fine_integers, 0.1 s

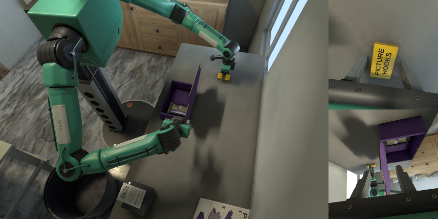R 517 -265 1034, 8 72 -69, -99 11 0, 51. L 707 204 844, 0 0 -100, 14 99 0, 66. Base. Camera 595 -663 1812, -19 49 -85, 97 22 -9
51683,-26476,103424,-16352,18212,6943,5051,70658,20404,84409,2231,31291,36,6561,0,0,0

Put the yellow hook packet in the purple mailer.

51648,-26481,103450,-16352,18211,6946,5051,70581,20449,83610,2227,31260,58,6561,-1,-1,-3
